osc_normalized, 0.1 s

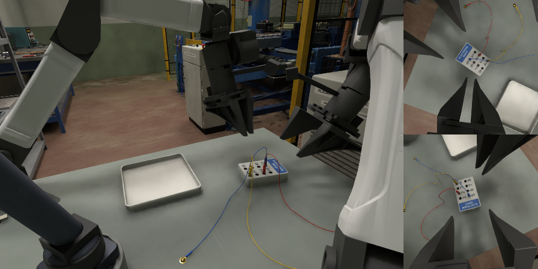R 376 -189 75, -30 44 -85, 82 57 0, 75. L 358 -95 96, -13 -32 -94, -89 45 -3, 16. Camera -100 -234 313, 79 44 -43, 47 -88 -4

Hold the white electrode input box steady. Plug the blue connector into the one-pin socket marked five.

[0.002, -0.011, 0.065, -0.033, -0.026, -0.022, -0.98, -0.003, 0.043, 0.067, -0.015, -0.009, 0.000, -0.05]
